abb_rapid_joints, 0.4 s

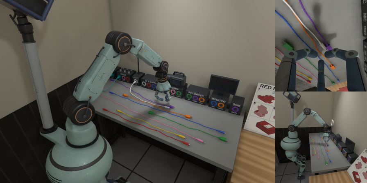R joints 20 32 94 -8 43 47, 488 -227 69, 2 -16 -99, 48 -87 15, 21, tips 0 -19 133, 16 9 132, -16 9 132. Torso joints 269. Base. Camera -436 -607 786, 70 46 -54, 52 -85 -4
MoveAbsJ [20.5,31.9,93.9,-8.1,42.8,46.9], vmax, fine, tool0;
g_MoveTo 21.0;
Set_thumb [0.0,-18.7,132.6];
Set_index [16.3,9.4,132.2];
Set_middle [-15.6,9.1,132.4];
Set_torso [268.8];
Set_base [0.0,0.0,0.0];

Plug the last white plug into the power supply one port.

MoveAbsJ [20.5,32.3,93.9,-8.3,42.3,47.1], vmax, fine, tool0;
g_MoveTo 21.2;
Set_thumb [0.0,-18.6,132.6];
Set_index [16.1,9.2,132.1];
Set_middle [-15.9,9.2,132.7];
